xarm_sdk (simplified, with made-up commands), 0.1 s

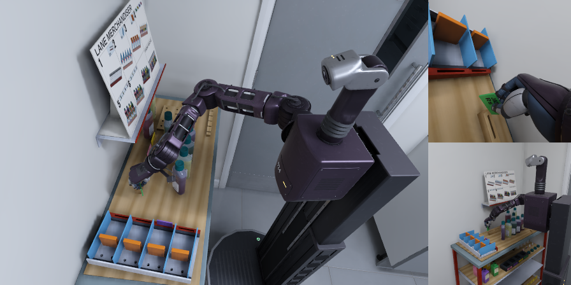R 562 -124 109, 5 -20 -98, 95 32 -1, 0, tips 13 33 104, 20 46 105, 5 45 105, -9 35 47, -18 35 43. Base. Camera 447 432 954, -15 -66 -73, -99 10 12
arm.set_servo_cartesian([562.4, -123.6, 109.2, -179.3, 11.6, 108.6])
arm.set_gripper_position(0)
arm.move_thumb(12.9, 33.2, 104.0)
arm.move_index(19.9, 45.7, 105.2)
arm.move_middle(4.9, 45.1, 105.0)
arm.move_ring(-8.8, 35.2, 47.2)
arm.move_little(-18.1, 34.7, 43.3)
base.move(0.0, 0.0, 0.0)

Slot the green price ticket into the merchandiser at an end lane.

arm.set_servo_cartesian([561.8, -111.0, 107.5, -179.6, 10.5, 116.6])
arm.set_gripper_position(4)
arm.move_thumb(13.9, 43.7, 100.1)
arm.move_index(18.8, 40.7, 103.3)
arm.move_middle(5.0, 39.5, 102.4)
arm.move_ring(-9.0, 35.3, 46.8)
arm.move_little(-17.7, 34.8, 43.4)
base.move(-0.1, 0.1, 0.0)
